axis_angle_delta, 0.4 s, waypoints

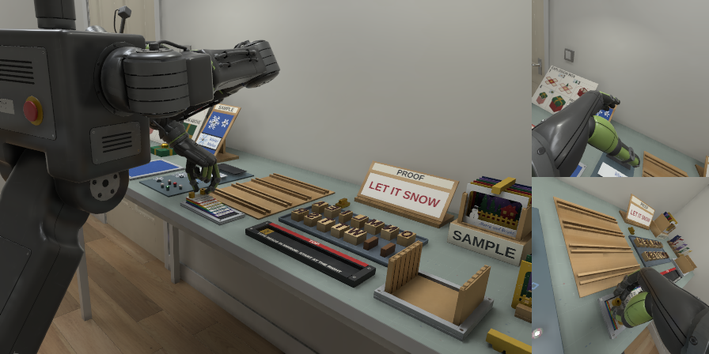R 373 -39 865, 0 0 -100, 43 -90 0, 18, tips 15 30 124, 24 64 125, 6 63 125, -10 40 60, -21 39 55. L 495 152 1175, 51 -70 -51, -86 -43 -26, 96, tips 15 12 123, 21 -106 124, 4 -106 125, -13 -107 122, -28 -104 102. Base. Camera -461 -714 1229, 83 48 -30, 51 -86 4

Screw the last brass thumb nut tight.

right position: 0.0 0.0 0.0; rotation: 0.00 0.00 1.00 47.0; thumb: 0.0 0.0 0.0; index: 0.0 -0.1 0.0; middle: 0.0 0.0 0.0; ring: 0.0 0.0 0.3; little: 0.0 0.0 0.3
left position: 0.0 0.0 0.0; rotation: 0.87 -0.40 0.29 0.1
base: 0.0 0.0 0.0
